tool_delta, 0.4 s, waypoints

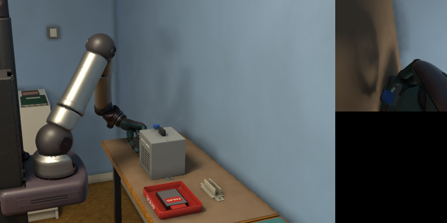R -95 618 1509, 28 71 -65, 94 -8 33, 11, tips 15 28 124, 15 63 125, 7 44 69, -10 40 61, -21 39 55. Camera 1493, 0 29 96, 100 -1 0

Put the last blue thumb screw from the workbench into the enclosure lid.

R418497447447502495489t501509498i501490497m500500496r500500496l500501497
